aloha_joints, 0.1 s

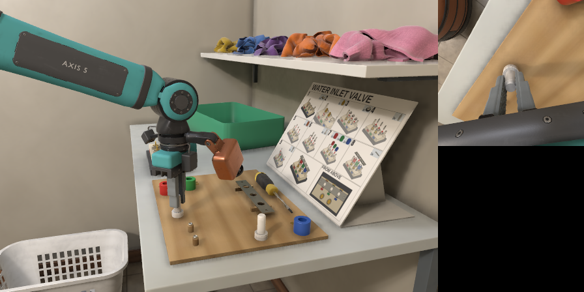R joints 5 0 112 0 68 53, 632 -54 50, 0 0 -100, 86 52 0, 15. Camera 323 -680 376, 54 80 -28, 83 -56 -1
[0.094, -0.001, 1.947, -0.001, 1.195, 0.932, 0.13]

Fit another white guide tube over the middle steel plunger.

[0.077, -0.008, 1.899, -0.001, 1.250, 0.949, 0.00]
